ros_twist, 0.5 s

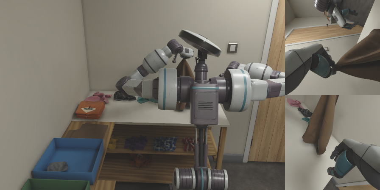R 630 -222 1005, 1 0 -100, 90 44 1, 35, tips 22 30 153, 30 85 155, 6 86 155. L 740 32 1251, 88 8 -47, -10 100 0, 0, tips 21 -45 154, 31 -64 155, 6 -60 153. Base. Camera -1295 240 1815, 91 6 -41, 6 -100 0

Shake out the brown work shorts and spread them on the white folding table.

right_twist: {linear: {x: 0.000, y: 0.000, z: 0.000}, angular: {x: 0.00, y: 0.00, z: 0.00}}
right_gripper: {position: 0.035}
right_thumb: {thumb_x: 0.000, thumb_y: 0.000, thumb_z: 0.000}
right_index: {index_x: 0.000, index_y: 0.000, index_z: 0.000}
right_middle: {middle_x: 0.000, middle_y: 0.000, middle_z: 0.000}
left_twist: {linear: {x: -0.041, y: 0.021, z: 0.178}, angular: {x: 0.02, y: -0.18, z: 0.00}}
left_gripper: {position: 0.000}
left_thumb: {thumb_x: 0.000, thumb_y: 0.000, thumb_z: 0.000}
left_index: {index_x: 0.000, index_y: 0.000, index_z: 0.000}
left_middle: {middle_x: 0.000, middle_y: 0.000, middle_z: 0.000}
cmd_vel: {linear: {x: 0.000, y: 0.000}, angular: {z: 0.000}}
